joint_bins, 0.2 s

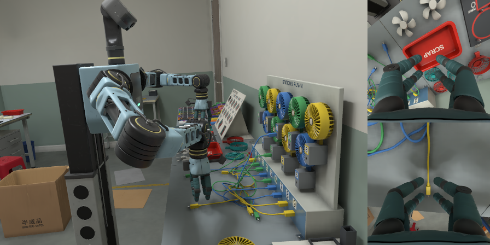R joints 49 61 -79 130 59 -83 150, 329 -195 848, 0 0 -100, 15 -99 0, 17, tips 18 -16 131, 19 17 131, -19 17 131, -19 -17 131. L joints 63 82 -67 125 84 -88 -76, 377 320 964, 0 0 -100, 48 88 0, 26, tips 18 21 131, 19 -21 131, -19 -21 131, -19 21 131. Torso joints 728. Base. Camera 304 -1063 1288, -2 98 -22, 100 0 -7

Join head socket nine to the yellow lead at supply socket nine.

128 128 128 128 128 128 128 38 128 128 128 128 128 128 128 128 128 128 128 128 128 128 128 128 128 128 128 58 128 128 128 128 128 128 128 128 128 128 128 128 128 128 128 128
